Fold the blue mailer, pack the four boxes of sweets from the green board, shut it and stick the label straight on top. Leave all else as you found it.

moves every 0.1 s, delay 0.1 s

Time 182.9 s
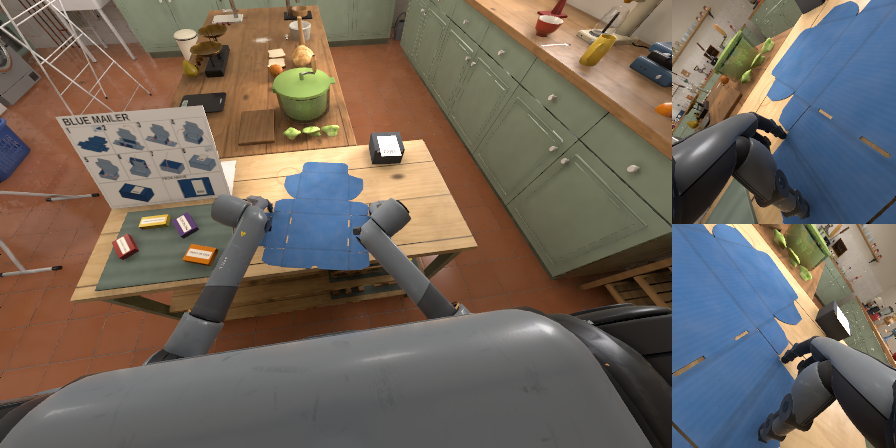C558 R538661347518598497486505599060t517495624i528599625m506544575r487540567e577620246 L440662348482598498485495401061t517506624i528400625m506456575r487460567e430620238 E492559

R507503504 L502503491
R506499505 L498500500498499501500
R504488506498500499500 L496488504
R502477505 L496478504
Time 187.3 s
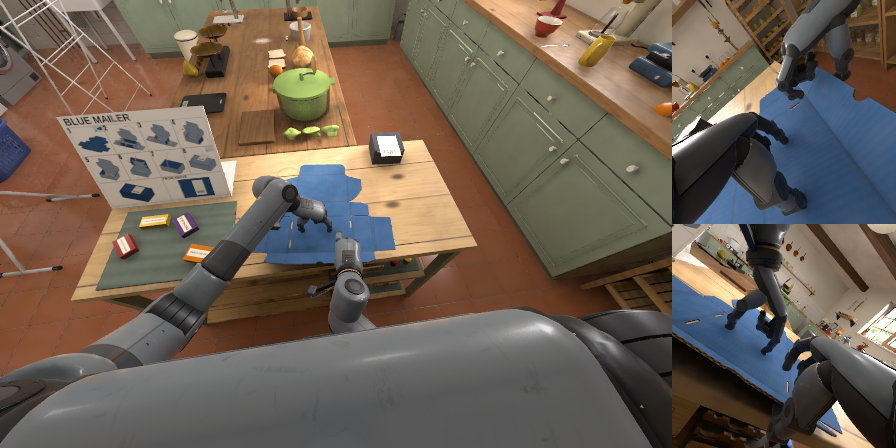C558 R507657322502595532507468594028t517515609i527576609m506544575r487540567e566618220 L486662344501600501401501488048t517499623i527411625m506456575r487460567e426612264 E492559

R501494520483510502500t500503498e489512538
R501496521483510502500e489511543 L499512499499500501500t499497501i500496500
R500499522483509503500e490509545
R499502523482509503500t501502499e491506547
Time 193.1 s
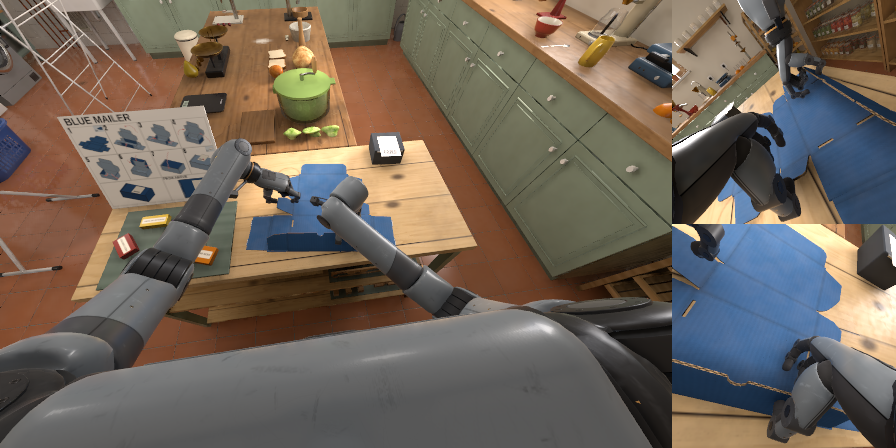C558 R505662336484587453524550583027t517517608i527577609m506544575r487540567e565619269 L462653367507600502401507491026t517483607i527424609m506456575r487460567e424599282 E492559

Ri501508501 L531506501498500502500
L528514502498500502500
Ri501507501 L523522501499500502500t501502501
L518527501t500505502
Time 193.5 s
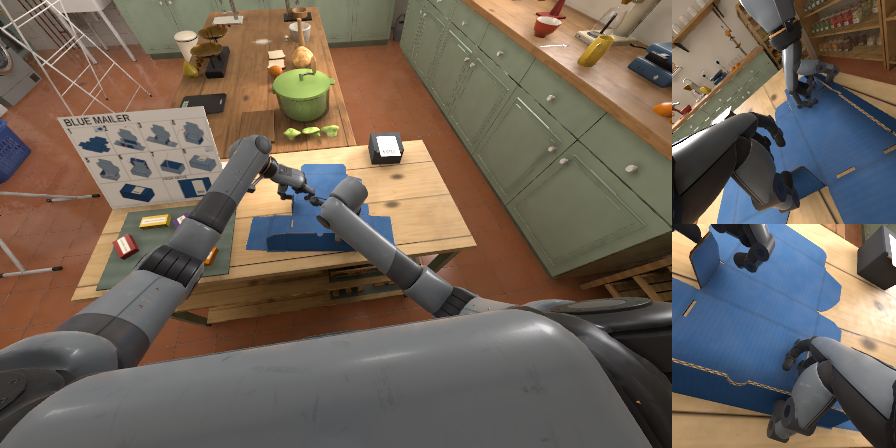C558 R504662336484587453524550583027t517517608i527577609m506544575r487540566e564619269 L474655367503600500400503492022t519478606i527424609m506456575r487460567e429600284 E492559

L516523502t500505502
Ri501507502 L515517503t500503501
L514517502500499500500t500503501
L513516502t499502501
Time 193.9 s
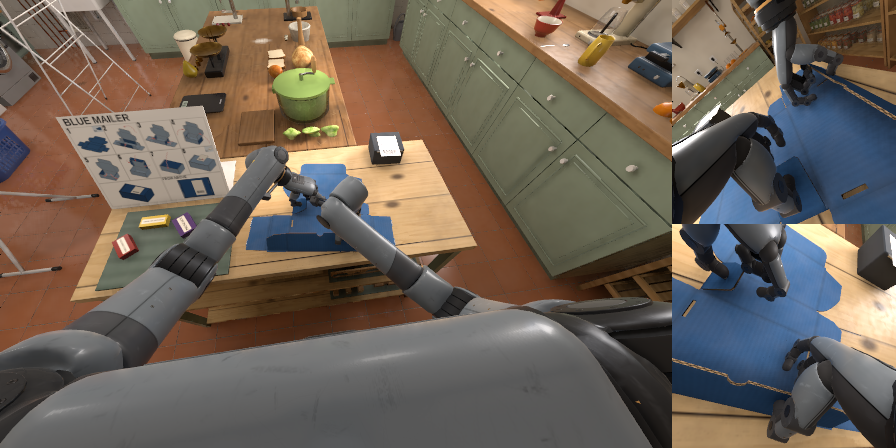C558 R505662335484587453524550583027t517517608i527576609m506544575r487540567e565619269 L480662367503600501400503491027t518483607i527424609m506456575r487460567e434600284 E492559

L508511503
Ri501506501
Lt499500500
Lt499499500
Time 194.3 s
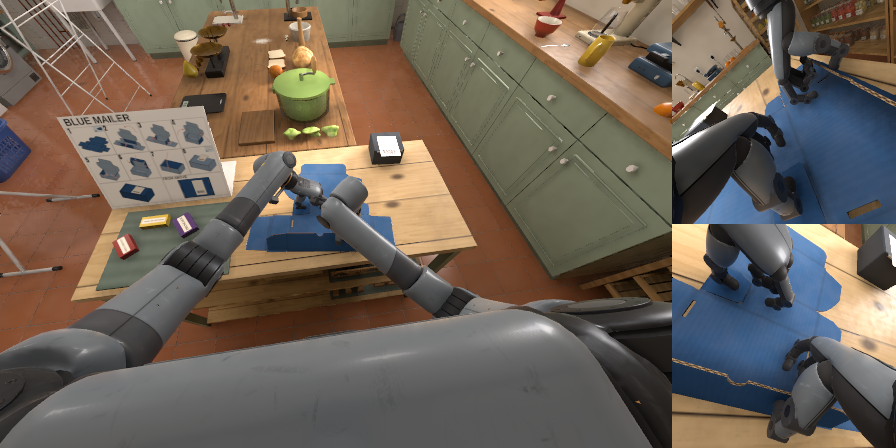C558 R505662336484587453524550583027t517517608i527576609m506544575r487540567e565619269 L482665367503600501400503491028t518484608i527424609m506456575r487460567e436600285 E492559

L500503502
hold
Lt499499500
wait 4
Lt499500501
hold
Ri501506502r500498500
hold
Rt500503499i500500501r500499500 L500502503t500497500i500502500
Rt500506499i500496499r500500499 L497497505499502500500t500495500i500505500
Rt501515496i499487495m500500497r500500497 L494490507t500495500
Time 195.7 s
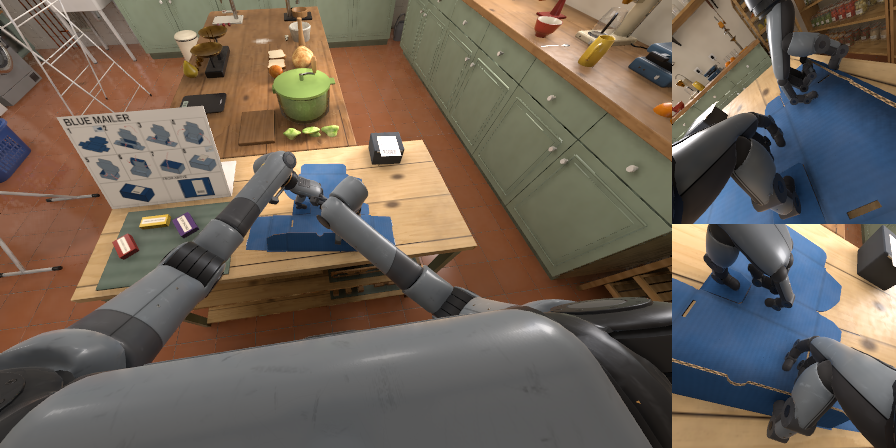C558 R505662336484587453524549583026t517516608i526574609m506544575r487540567e565619269 L482664367503600500400503492023t517481608i526426609m506456575r487460567e436599285 E492559

Rt502525493i499481492 L490487505500501500500i499505500
R503510498i499485494m500500497r500500497 L487488501t500498500i500505500
Rt501504500i501510505m500500503r500499500 L484490500t500498500i500505500
Rm500500503r500498502 L483492501t500498500i500505500
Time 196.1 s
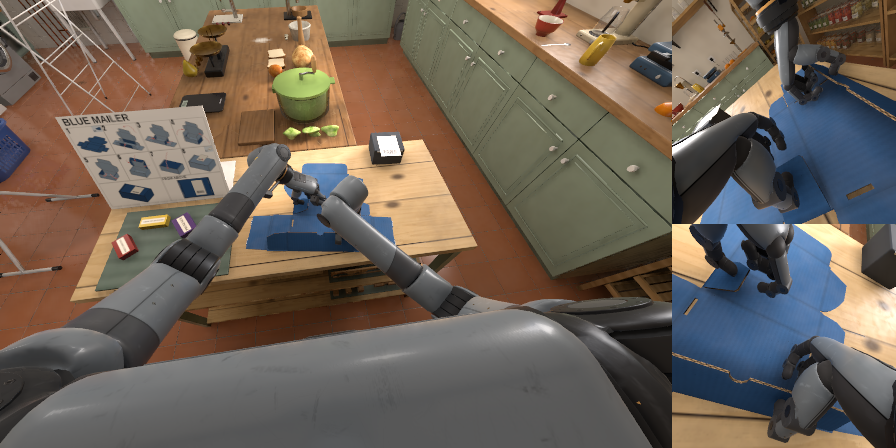C558 R505663335485586451524552582010t518525606i525559604m506544572r487541565e564619268 L477658368503600501400503493016t517477608i526433609m506456575r487460567e432599285 E492559

Rr500499501 L487496501t500497500i500505500
Rt499498501i501514504m500500501r500499501 Lt500497500i500505500
Rt499499501i501515504 Lt500496500i500505500
R500501502500500500500i501516504 Lt500496500i500505500
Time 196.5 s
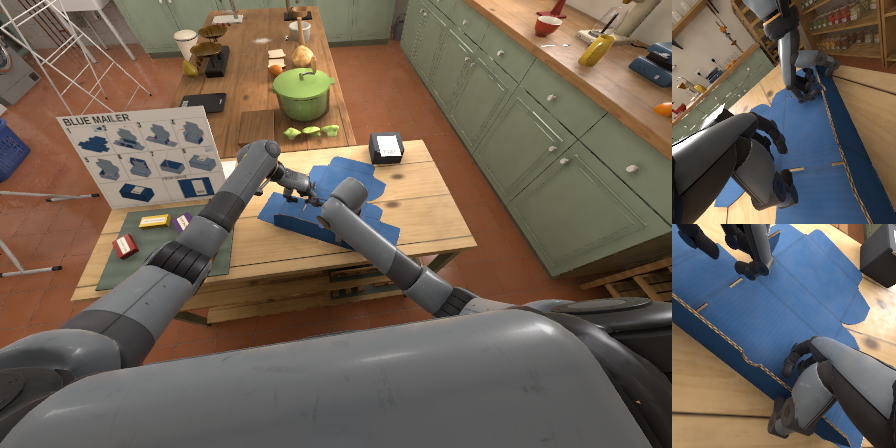C558 R505663335485586452524550583018t517520608i526564606m506544575r487540567e565619268 L473657368503600501400503493010t517474608i525438609m506456575r487460567e431599284 E492559

Ri502516504 Lt500496499i500505500
Ri501512503 Lt500496499i500505500
Rt500502499 Lt500497500i500505500
R502505501 Lt500497500i500505500
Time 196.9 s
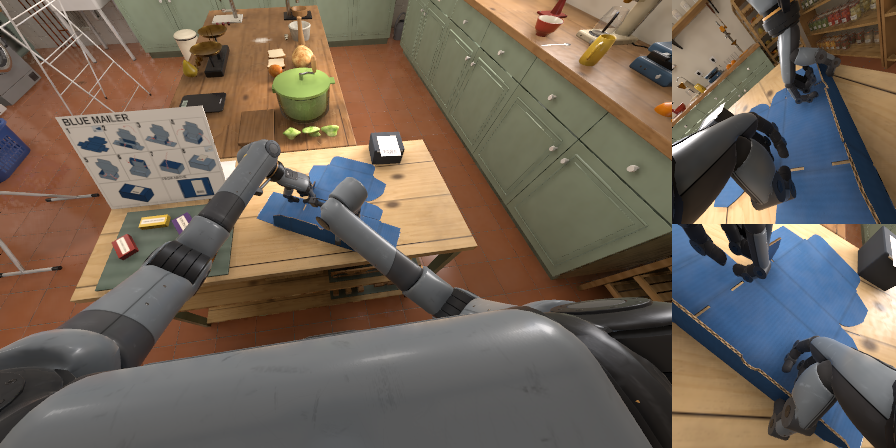C558 R504662335485587453524549584024t517519609i526574609m506544575r487540567e565619268 L473657368503600500400503493002t517469607i525445609m506456575r487460567e430599284 E492559

Ri501507502 Lt500496500i500504500
Rt501502499 Lt500495500
Rt501503499 L498501501t500495500
R503509501496501499500i501506501 L491499501t500496500
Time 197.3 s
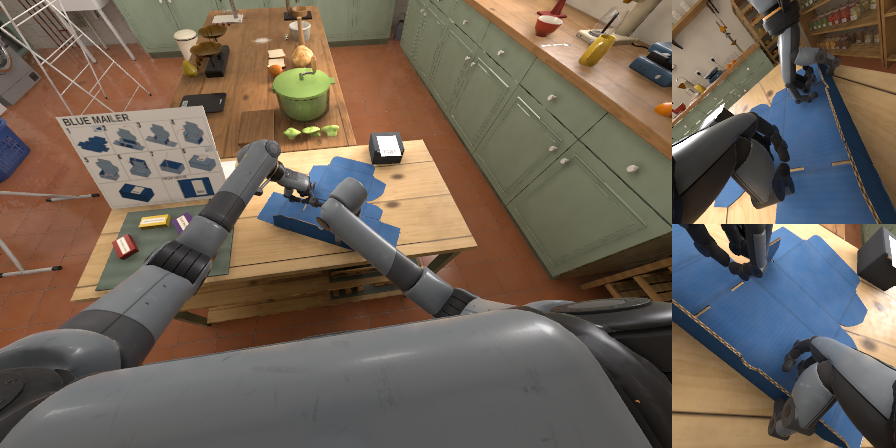C558 R504662335485587453524549584024t517519608i526574610m506544575r487540567e565619268 L473657368503600500400503493000t517464608i524449609m506456575r487460567e430599284 E492559

R504511501494501499500i500505501 L485498501500500499500t500496500
L487499502t500495500
R504511500t501504499 L493501502t500498499i500502499
R504511499t501504498i501506502 L497502502t501496497i500505497m500500497r500500497
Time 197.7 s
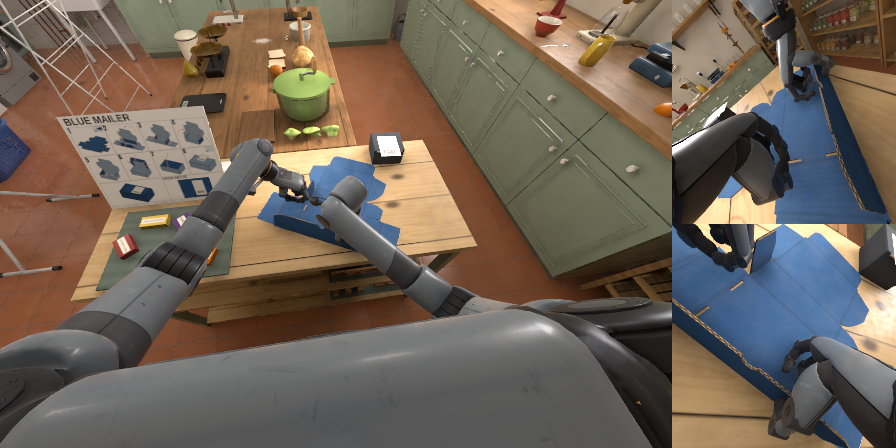C558 R505662335485586452524550583023t517519608i526572609m506544575r487540567e565619269 L469656368504600501400504493000t517460608i524449609m506456575r487460567e428599284 E492559

L498502501t501499498i500503498
L497501501m500500497r500500497
Li500502499m500500497r500500497
Rt500503499 L499502502m500500497
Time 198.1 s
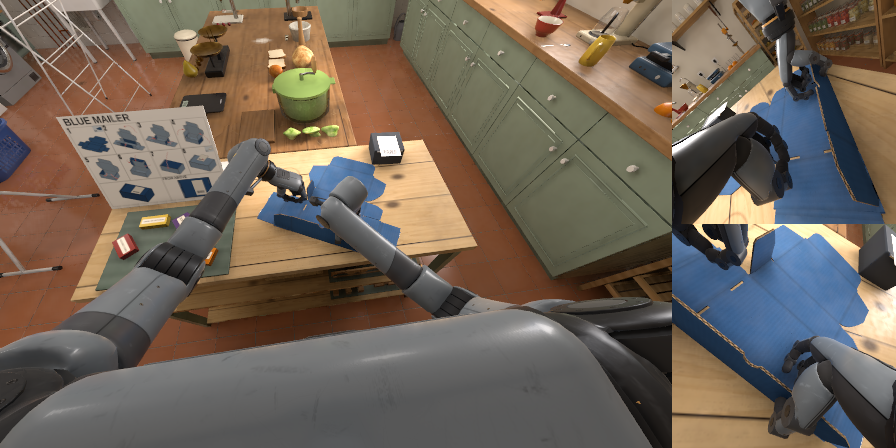C558 R505662335485587453524550583021t517520607i526572609m506544575r487540567e565619268 L467656368504600501400504493000t517461607i524450608m506456571r487460564e427599283 E492559

Lr500499498
Ri500506502 L500501502
Rt500502500
L502501500i500501499
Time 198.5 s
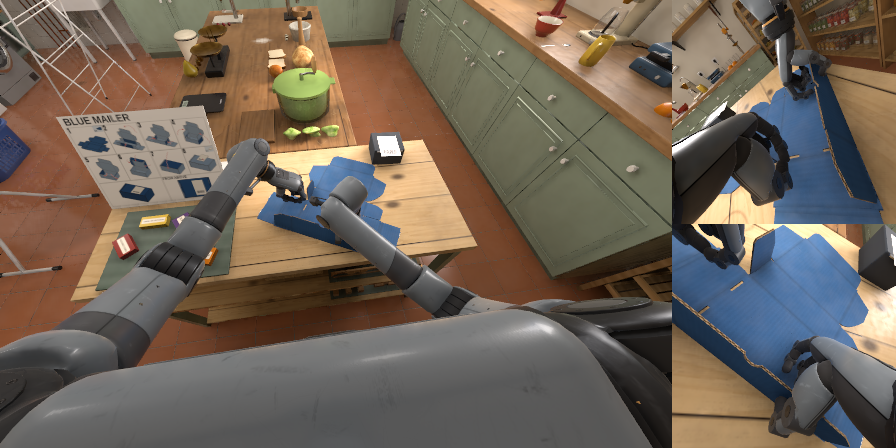C558 R505662335485587453524550583020t517521607i526572609m506544575r487540567e565619268 L467656368504600501400504493000t517461607i524450608m506456569r487459561e427598284 E492559

L512503489499496500500t500503501i501495501m500500501r500500501
L522505478499491501500t499512501i501485501m500500504r500501504
L524506474500490501500t500516501i502480501m500500506r500501505
R504511498 L520505476500492500500t500515501i502484500
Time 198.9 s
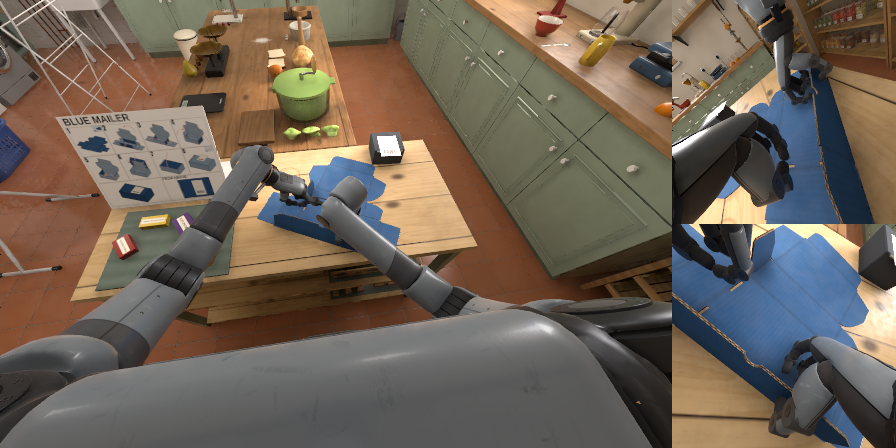C558 R505662335485587452524550583020t517521607i526572609m506544575r487540567e564619268 L473657361503600500401503484004t517468608i525440609m506456572r487460564e426606274 E492559

Ri500506503 L514505480500494499500r500500502
L507505485500496500500t500504500
Rt501501500 L501503487t500501499
L498503487
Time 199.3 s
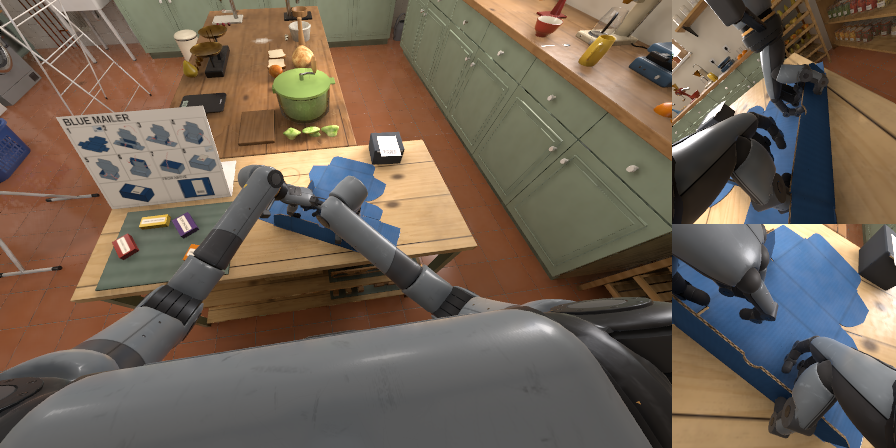C558 R505662335485587453524550583022t517519608i526572610m506544575r487540567e564619268 L478658352503600502403503477021t515480608i526428609m506456575r487460567e425611265 E492559

L497503488
Rt501504498 L497504489t504501500
L497504489t505501500
Rt502506497 L497504489
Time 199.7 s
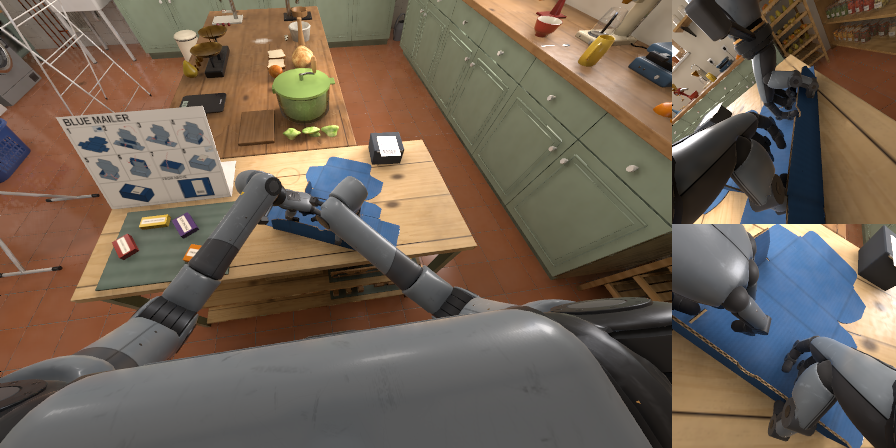C558 R505662335485587453524550584025t516517609i526574610m506544575r487540567e565619268 L477658348503600501403503477020t514479607i526428609m506456575r487460567e423612261 E492559

Ri500503501 L498504489t505501501
Rt503508497i500502501 L498505488t505502501
Ri500501501 L498505489t505502501
Rt505510496i500500501 L499505489
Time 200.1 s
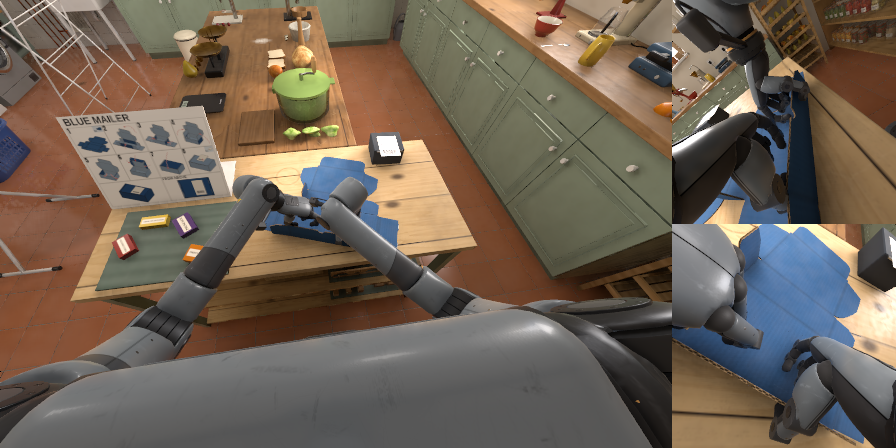C558 R505662335485587454523549584027t514516609i527575610m506544575r487540567e565619268 L476658343503600501403503477020t516479607i526428609m506456575r487460567e421613257 E492559

Rt506511496i500500501 L499505490
Rt507510496i500500501 L499504493t505502500
L496503504500501499500
Ri500501501 L491501515500504499500
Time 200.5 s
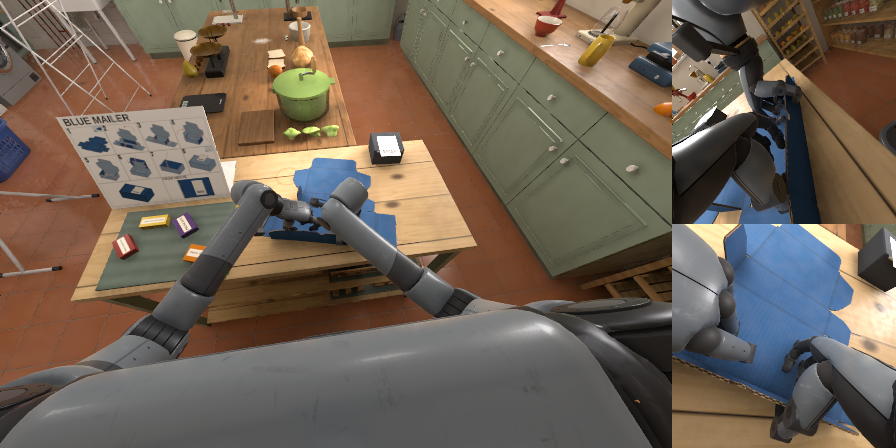C558 R505662335485587453523549584023t515519608i526572609m506544575r487540567e565619268 L476658341503600501402503478021t518479607i526428609m506456575r487460567e420614256 E492559

Rt506508497i500501501 L487500524500505499500t503503501
Rt505506498 L486499528500505499500
Rt503504499 L486498530500506500500t498500500
Ri500505502 L487497528500506500500t496499500
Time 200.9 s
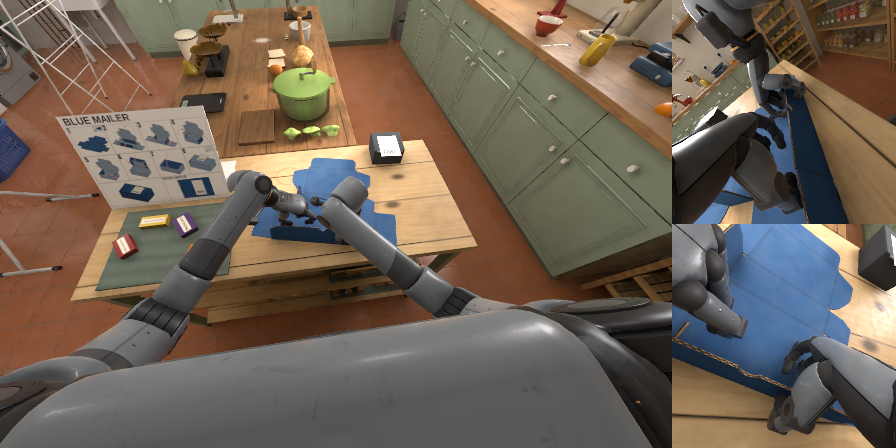C558 R505662335485587453524550583017t520523606i526569608m506544575r487540567e565619268 L470657351503600500401503487023t521481608i526428609m506456575r487460567e421609267 E492559

Rt501502500i501506502r500501500 L492498518t497498500
Rt500501501i500506503 L497500507500501500500t498499500
Rt500500501i501507503r500500499
Rt499499501
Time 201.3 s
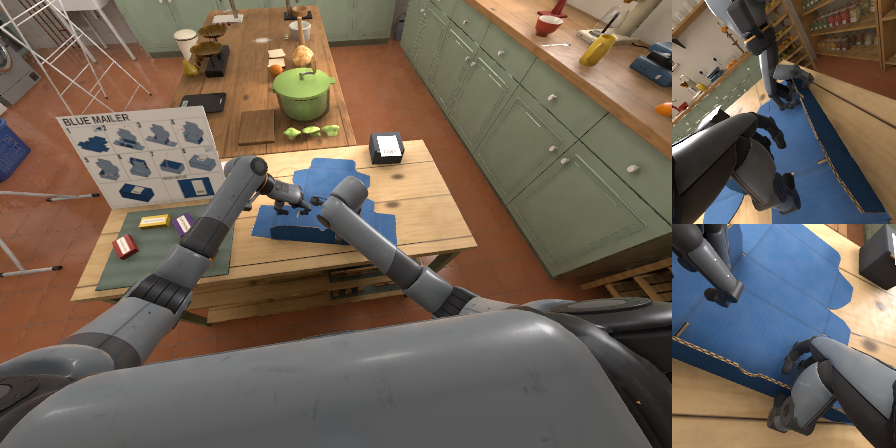C558 R505662335485586452524550583016t520524607i526569609m506544575r487541567e564619268 L468657355504600500401504490021t518480608i526428609m506456575r487460567e421606271 E492559

Rt499498501i501507503
Rt498498500i500508502
R503510498496501499500t498498500
Ri501509502 L500502502
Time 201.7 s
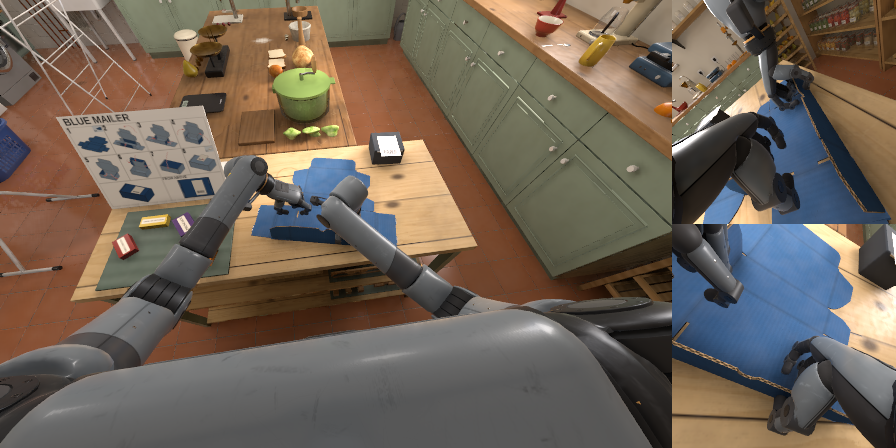C558 R505662335485586452524550583019t519521608i526570609m506544575r487540566e564619268 L468657355503600500401503490021t517480608i526428609m506456575r487460567e421606271 E492559

hold
Rt499500500
Ri501509502 L501501501
hold
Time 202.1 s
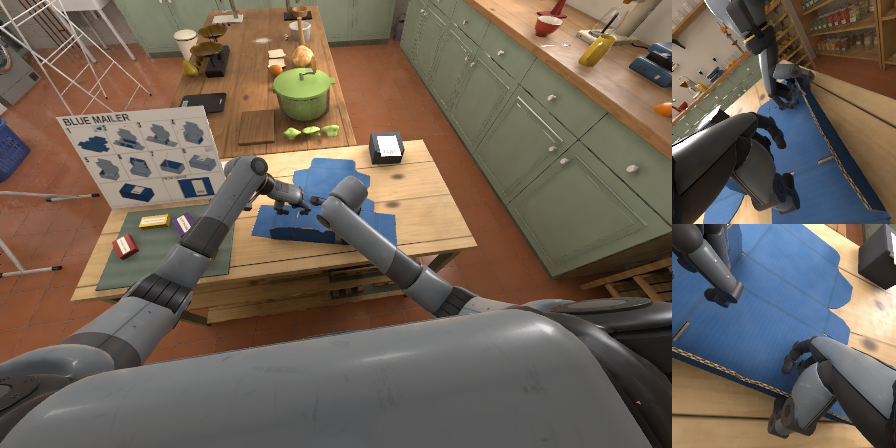C558 R505662335485586452525550583021t517520608i526570609m506544575r487540566e564619268 L468657355503600500401503490021t517480608i526428609m506456575r487460567e421606271 E492559

Ri501510503 Lt500499500i500501500
Rt499501500 L501501511500503500500t500495500i500505500
L502501523500507500500
R503511499i501510502 L503501530500508500500i500505500
L503502531500507500500i500505500
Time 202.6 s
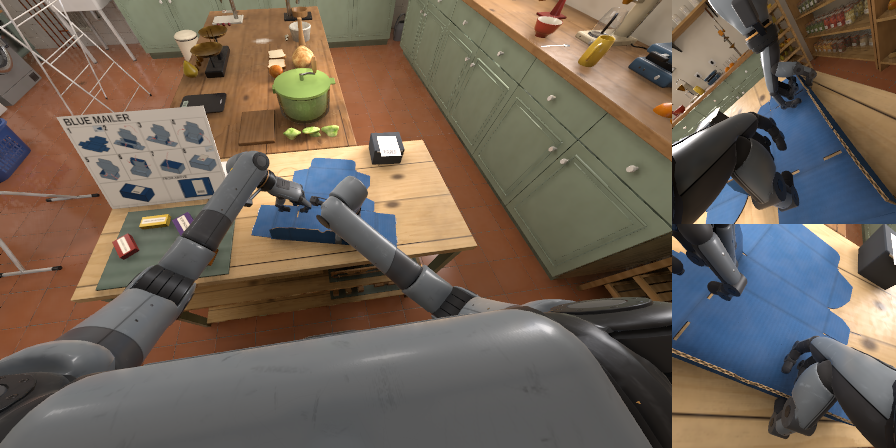C558 R505662335485587452525550583021t517520608i526571609m506544575r487540566e565619269 L469657361504600500400504497015t517476608i526432609m506456575r487460567e426601281 E492559

Rt500501499 L502501528500504500500t500498500i500505500
L502501525t500498500i500505500
L502501524t500497500i500505500
Ri501508502 L502501523t500497500i500505500
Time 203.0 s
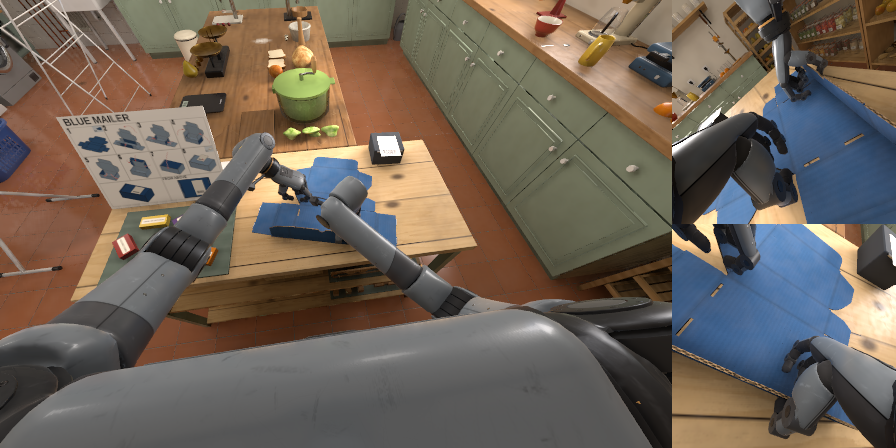C558 R505662336485587453525550583022t517520608i526573609m506544575r487540566e564619268 L470657372504600500400504502009t518473608i525438609m506456575r487460567e435589293 E492559

L502501515500500501500t500496500i500505500
Rt500501499i501507502 L502501507i500505500
L502502502t500496500i500505500
L503502502t500496500i500505500
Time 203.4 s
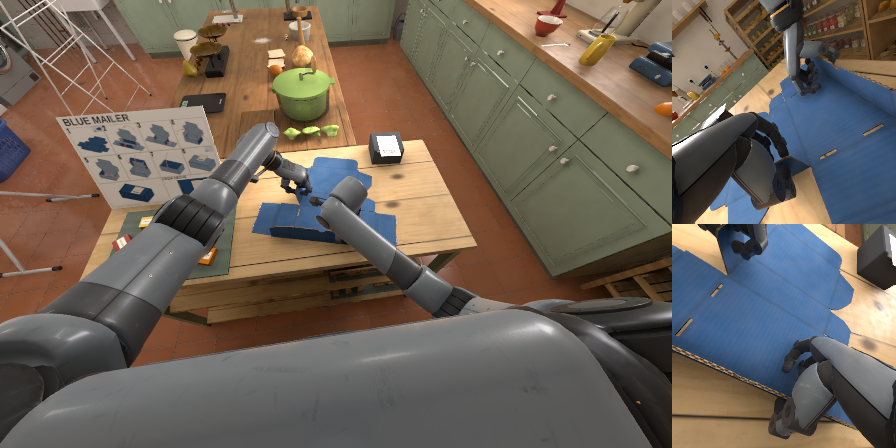C558 R505662335485587453525550583022t517520608i526573609m506544575r487540566e564619268 L470656377503600500400503502002t518469608i525445609m506456575r487460567e440583298 E492559

L503502502t500497498i500503498
Ri501506502 L504501502500500499500t501490494i499508493m500500497r500500498
Rt501501499 L503501502t503482489i499514488r500500497
Lt504478487i499515488r500500497
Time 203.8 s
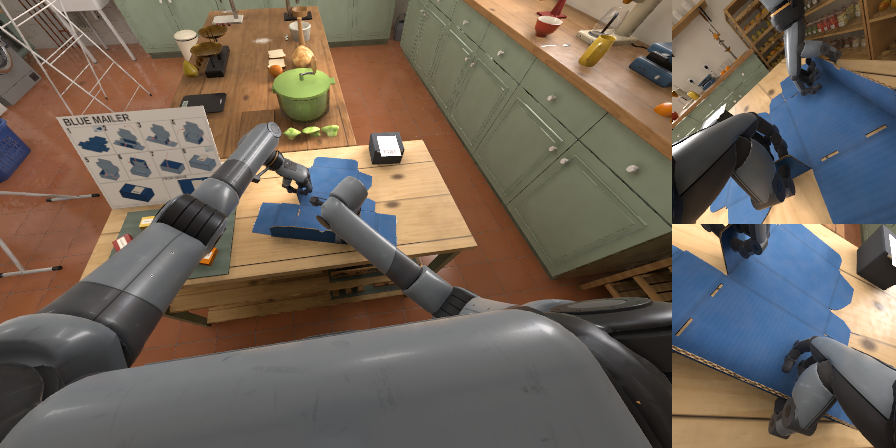C558 R505662336485587453525549583022t517520607i526573609m506544575r487540566e564619268 L472657377504600500400504502000t518467607i524452605m506455574r487460565e441583298 E492559

Li499513490m500500497r500500497
Lt504475486i499516489r500500497
Lm500500497r500500497
Ri500506502 Lm500500497r500500497
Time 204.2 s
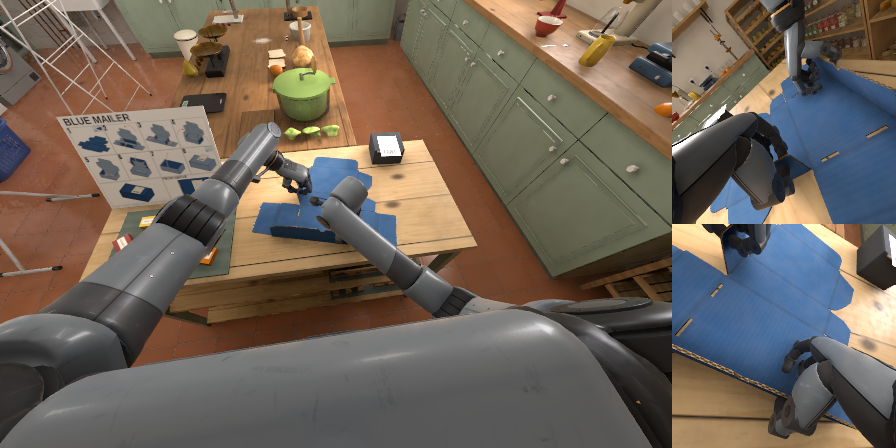C558 R505662336485587453525549583021t517520607i526573609m506544575r487540566e565619268 L472656377504600500400504502000t518466608i524452606m506454572r487460562e441583298 E492559

Rt500501500 Lt504476484i499516486m500500497
Ri500505502 Li499517486m500500497r500499497
L500502502
R503512498 L501502496502502502500m500500497
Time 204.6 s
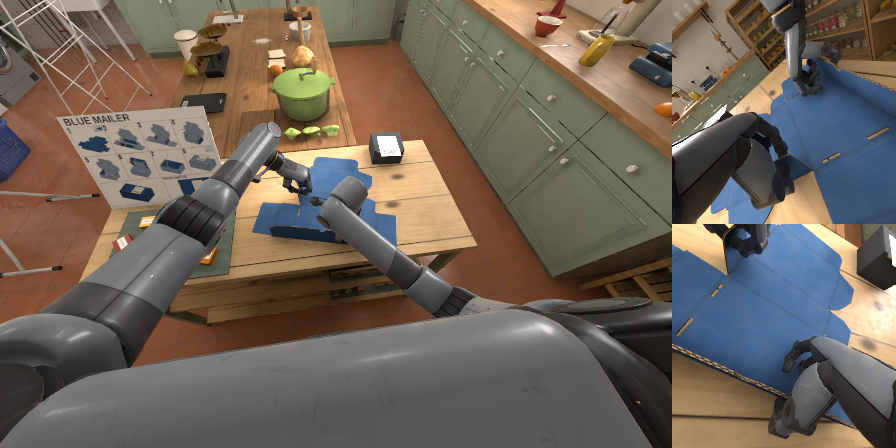C558 R505662336485587453525549583021t517520608i526573609m506544575r487540566e564619269 L472656377504600500400504502000t518466608i524452606m506454568r487459558e441583298 E492559

R503514498t500502500 L501502490505503504500m500500497r500499499
L501503485506501503500
L501504483506499501500
L502507482505497500500i499518484m500501498r500499500
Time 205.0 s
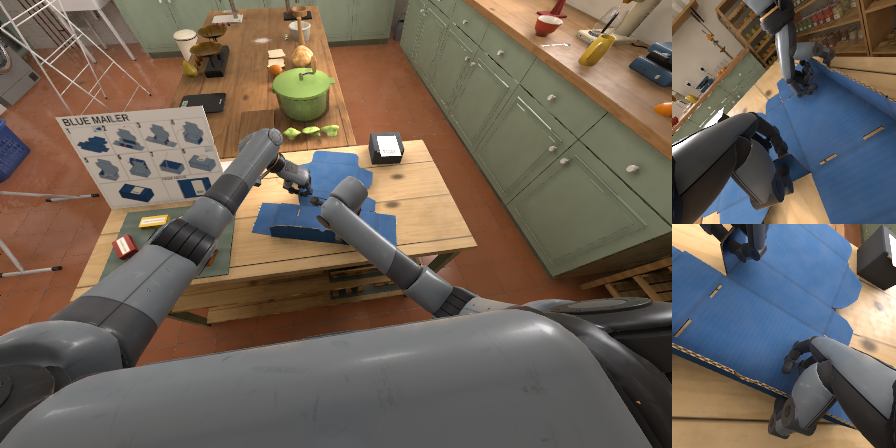C558 R505662336484587453525549583021t517520608i526571609m506544575r487540566e565619268 L473655374500600509400500503000t516465608i524451608m506454565r487458557e431596287 E492559

L502510482505496500500
Ri501508503 L502513481505497500500
Ri501509503 L502516481505498500500
L501520482504498500500
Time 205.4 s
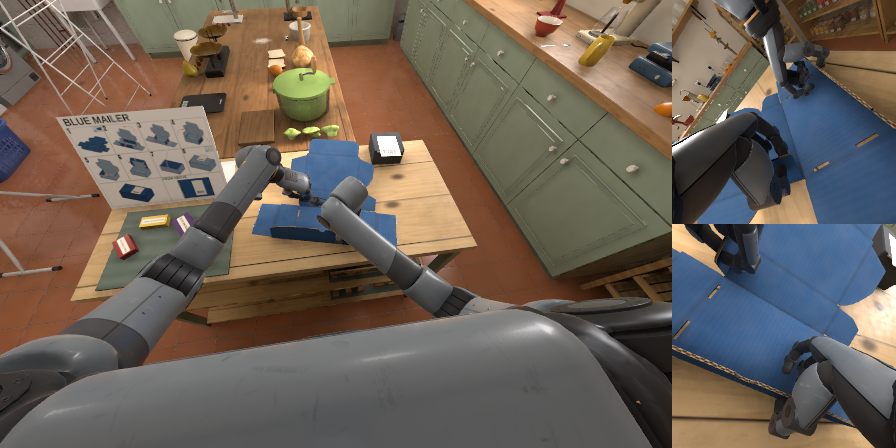C558 R505662336484587453525549583020t517520608i526570609m506544575r487540566e565619268 L473656368499598520400500496000t512465607i524452608m506454562r486457557e425605275 E492559

R502512498495501499500t501502499i501509503 L500523483503499500500
R502505498501501497500 L500523487500500500500
R501496497508500495500
R501488498512498495500 Lt511476486i499516485
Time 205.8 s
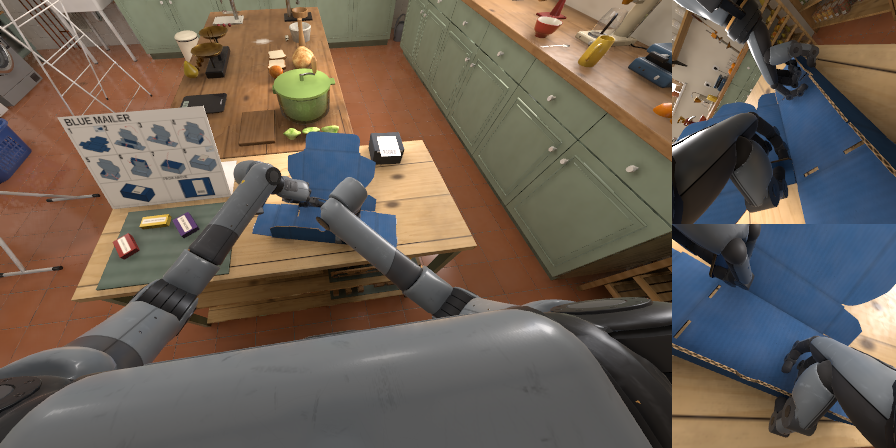C558 R505661335488591460527542587023t518522607i527578611m506544575r487540566e566619267 L473656365498596529400500493000t510467607i524453607m506454560r486457557e423609269 E492559

R500482497514496495500t501500500i500497499 L499520494
R500481496515495496500t500499500i500494498 L499523492496501500500
R501482497514493496500 L499527490498501500500
R502482501512490497500i500497498 L498530490499501500500
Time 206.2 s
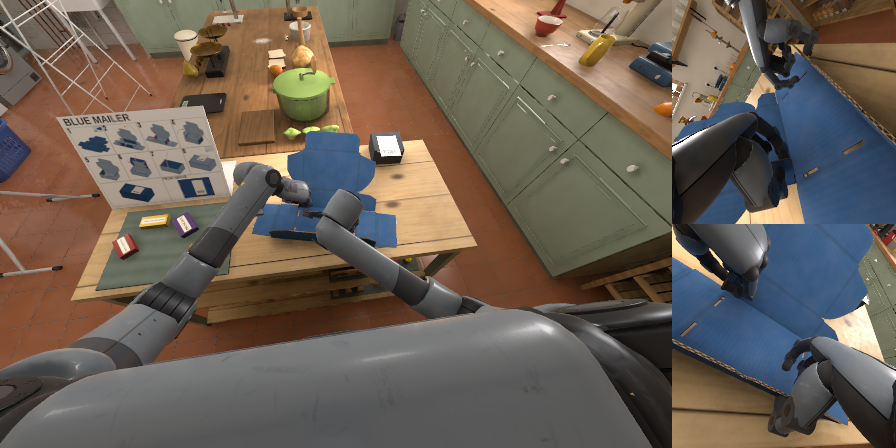C558 R506653333496598481522520596022t518521607i526574610m506544575r487540566e572619263 L473657364497595532400500493000t509467607i524453607m506455560r486457557e423610267 E492559

R503482505510487498500 L498533491498501500500
R504482509510485499500 L498535493
R505484511509485500500e525491504 L498536496
R514489513506485500500 L497538498494501499500
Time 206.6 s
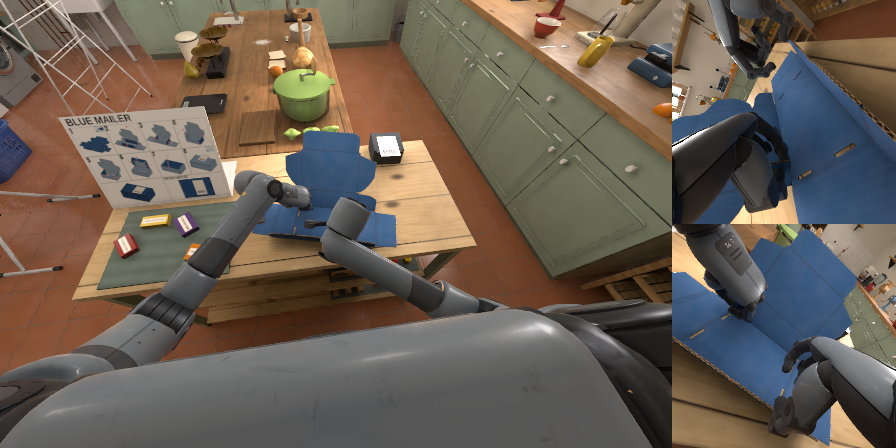C558 R507645336500600495504505600021t518521607i526572609m506544575r487540566e581616265 L473659363497593536400500492000t509468607i524454607m506455558r486457557e422611265 E492559

R498508504497504500500 L500504506499500500500
hold
hold
Li499514488
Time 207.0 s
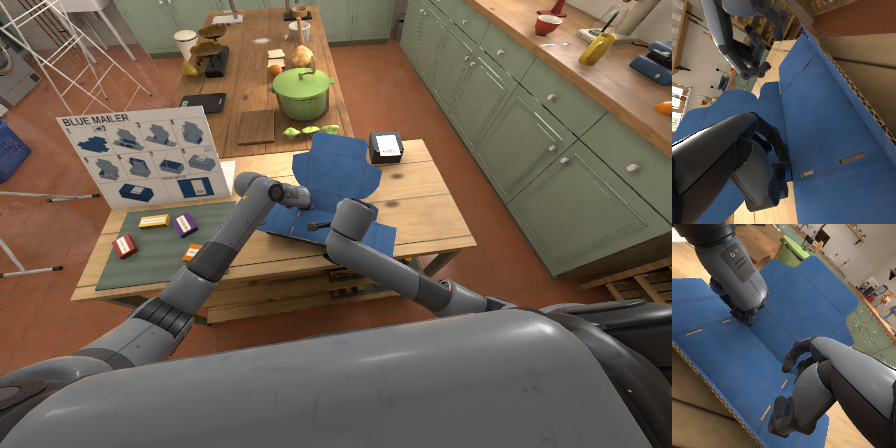C559 R508646334500600495505505600021t518521607i526572609m506544575r487540566e580617262 L474657362496593538400500492000t510466607i524455606m506455561r486457557e422611261 E492559

L497508497
R499501501 L498507498
L497506500
L497505500
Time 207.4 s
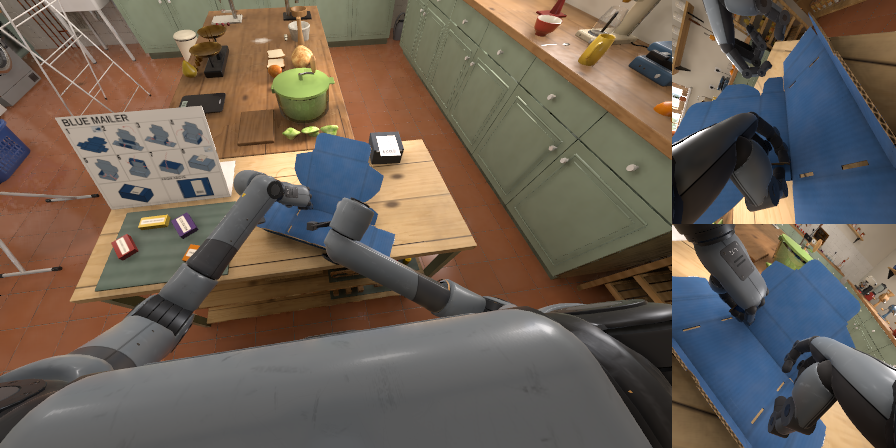C558 R507646335500600495505505600021t518521607i526572609m506544575r487540566e579617263 L473657362497593537400500492000t510466607i524455606m506454561r486457557e422611263 E492559

L498504499
hold
R500500498t499496500i500503500 L499504499
R497499489501505500500t500490505i501509505
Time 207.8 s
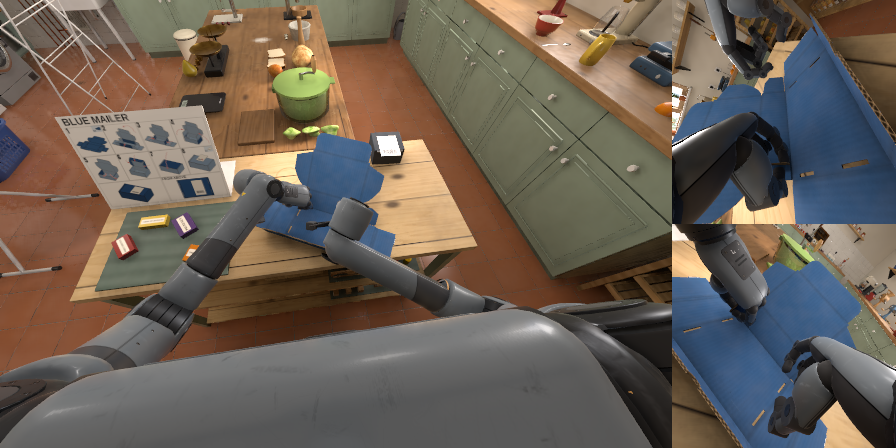C558 R507646334500600495505505600022t518520607i526573609m506544575r487540566e579617263 L473657362497593536400500492000t510466607i524454606m506454562r486457557e422611263 E492559

R493498480502511500500t499486512i501514513
R491497477503514499500t500486514i501511514 L498504499
R492499477503514499500t500492510 L499504499
R493506481502511499500i500503504
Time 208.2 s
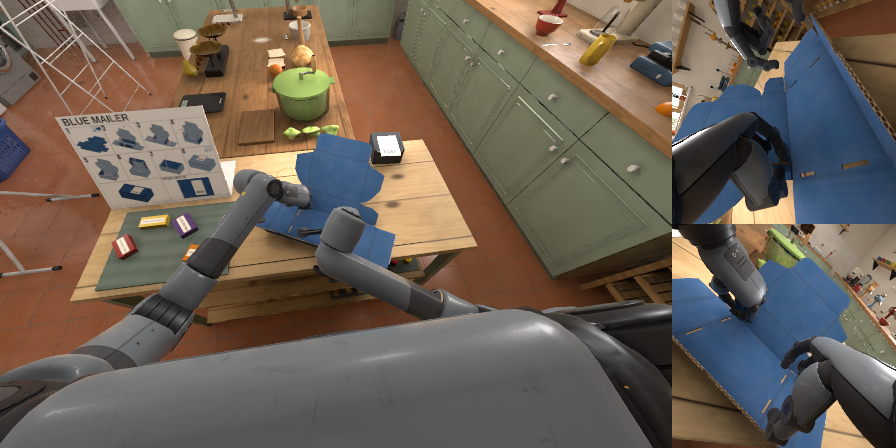C558 R504644327500600498521502598045t517505621i527588623m506544575r487540566e574620257 L473657362497593536400500492000t510466607i524454606m506454562r486457557e422611263 E492559

R495513486501508500500
R498519492501506500500t500499501
R499525497500504500500
R501527502t500499500
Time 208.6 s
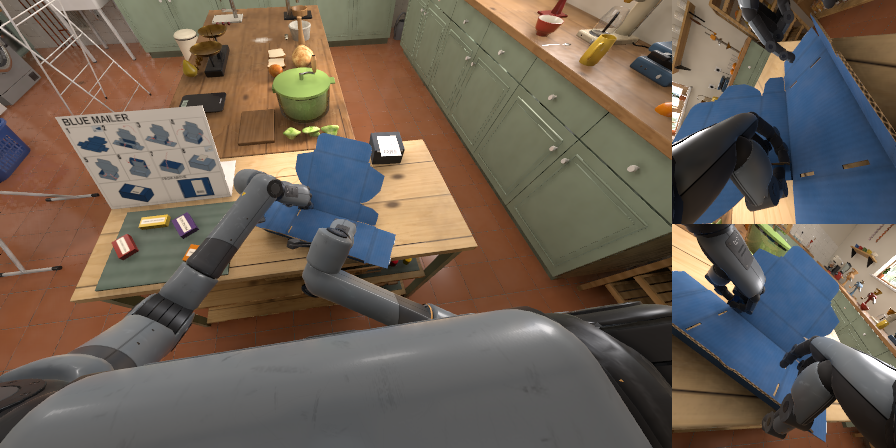C558 R503652321500600500533500594048t517503624i528590625m506544575r487540566e572621253 L473657362497593536400500492000t510466607i524454606m506454562r486457557e422611263 E492559

R502525507500500500500e505498502 Li499514486
R504519511
R505512514
R506507514500498500500 L497504497499499500500
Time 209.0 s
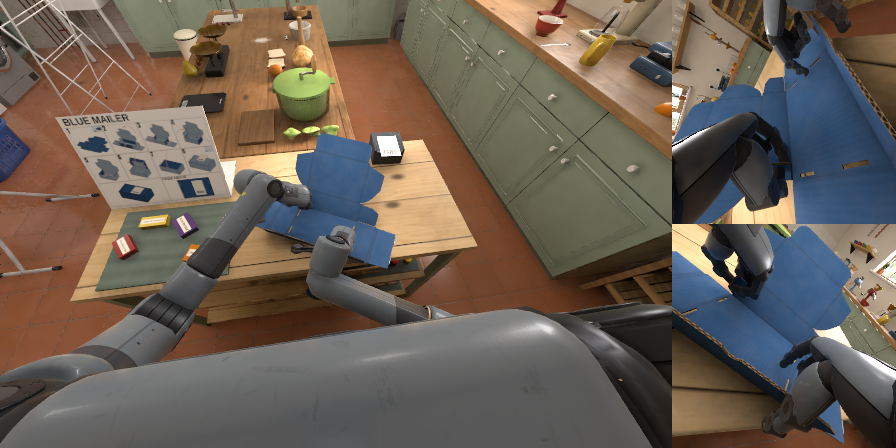C558 R504660325500600500533500594048t517502624i528590625m506544575r487540566e573620254 L473657362497593536400500492000t510466607i524454606m506454562r486457557e422611263 E492559

R507503512500495500500 L496504495
R507502510500494500500 L495504493499498500500
R506501508500493500500 L495504492499497500500
R505500506500492500500 L495504491499497501500
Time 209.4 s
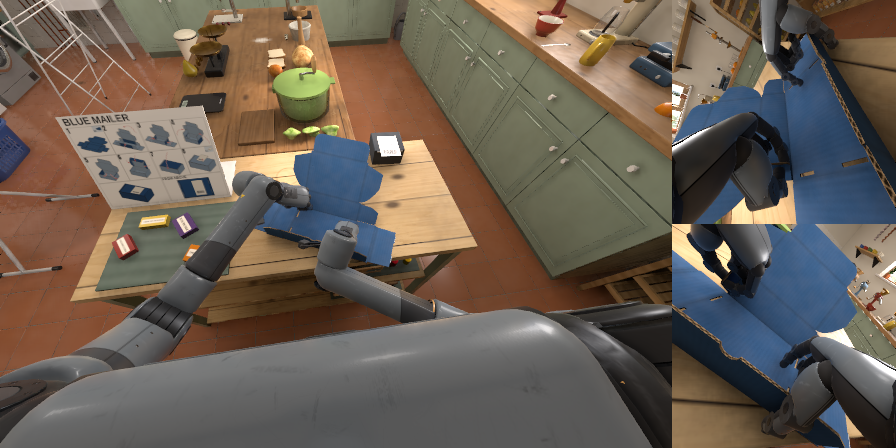C558 R507661330500600500525500597049t517502624i528590625m506544575r487540566e577619256 L472657360496593536401500489000t510466607i524454606m506454562r486457557e421612260 E492559

R505500504500491500500 L494504491500497501500
R505500504500491500500 L495504490500497500500
R504500504500491500500 L495504490499497500500
R503500504500491501500 L495504491499497501500
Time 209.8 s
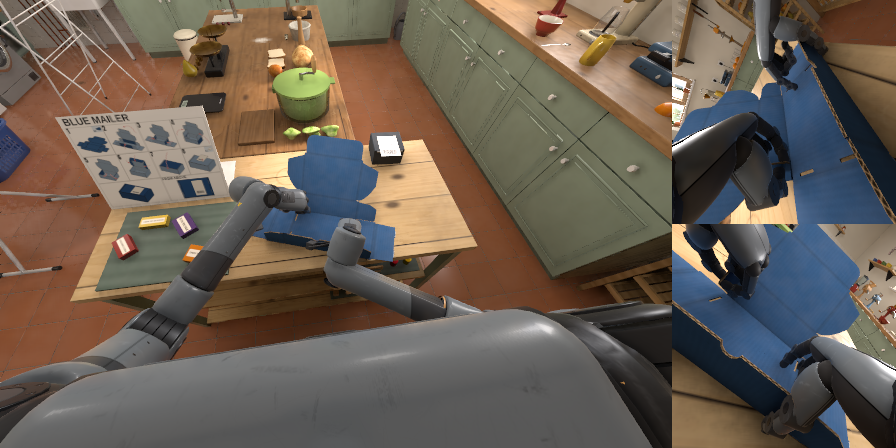C558 R509661331501600500511500599049t517502624i528590625m506544575r487540566e582617257 L470657356495593536401501484000t510466607i524454606m506455562r486457557e420613255 E492559

R503500504500492501500 L495504492499497501500
R503500503500493500500t500501500 L496504492499497501500
R502501503500495500500 L497504493
R501504502500497500500
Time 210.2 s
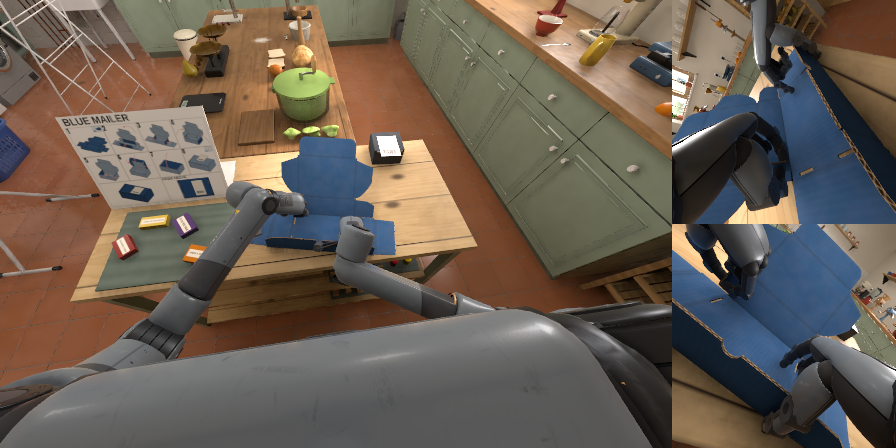C558 R510661332500600500502500600049t517502624i528590625m506544575r487540566e586615258 L469657354493593535402500480000t510466607i524453606m506455562r486457557e419614251 E492559

R501507501t500502500 L498504498
R500509500e502499502
R501510500
R501510500t500503500
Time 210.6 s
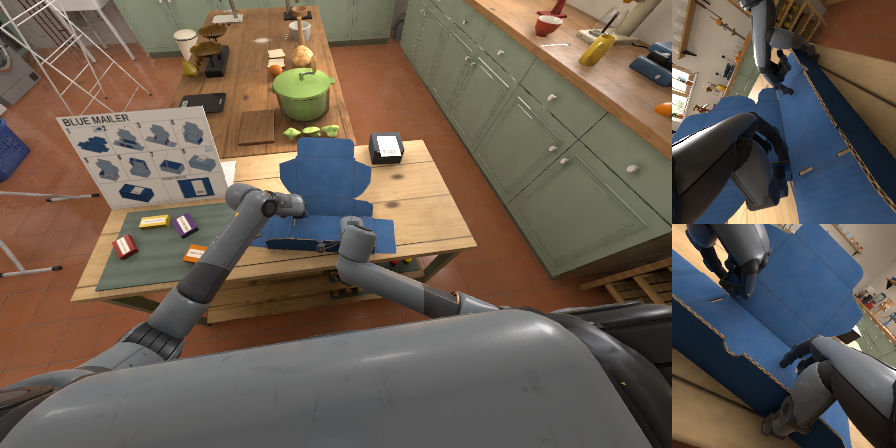C558 R510662334499600502500498600049t517501623i527590625m506544575r487540566e587615259 L469658354493593536402500480000t510466607i524453606m506455562r486457557e419614252 E492559

R500510500
Rt500504501i500501500
Ri500502500
Rt500505501 Lt508482491i499513489
Lt503494498i500505497m500500501
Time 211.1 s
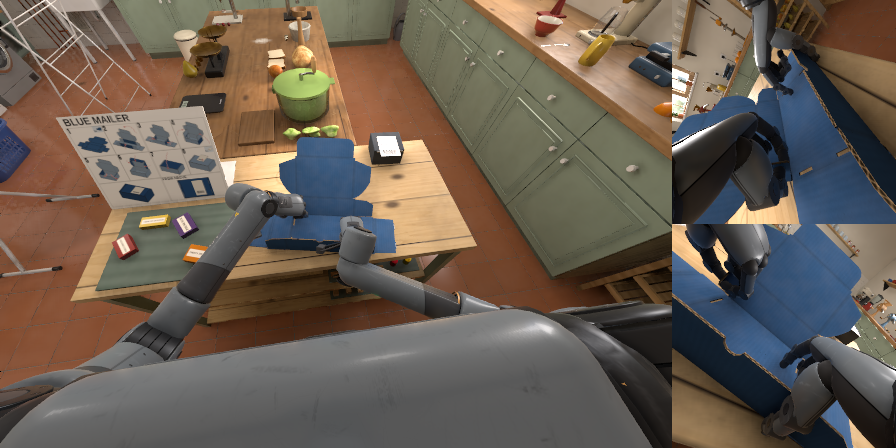C558 R510662334499600503500497600049t516501624i527590625m506544575r487540566e587615259 L469658354493593536402500480000t510466608i524453607m506455562r486457557e419614252 E492559

Rt500505500 Lt500501500i500499500m500500501
Lm500500501
Rt500505500i500502499 Lt500502499i500498500m500500499
Lt500502500i500498501m500500499
Rt500505501i500502500 Lt502505500i501493501m500501502r500501502
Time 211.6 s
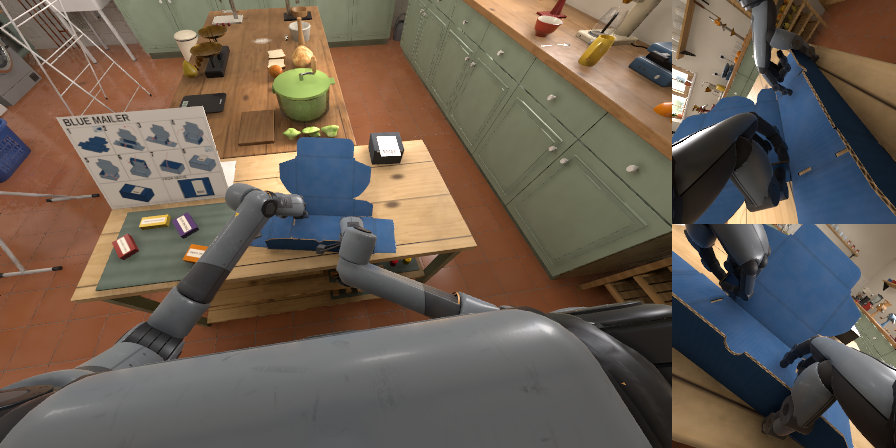C558 R510663334499600503500497600049t516501623i528590624m506544575r487540566e587615259 L469658353493593535402500480000t510468607i524451607m506455562r486457557e419614252 E492559

Lt504509500i501485501m500501506r500500504
R501509500t500506501 Lt505508500i501485501r500501506
Lt504503500i501490501m500502507r500502510
Rt501505500 Lt503498500m500500509r500502509
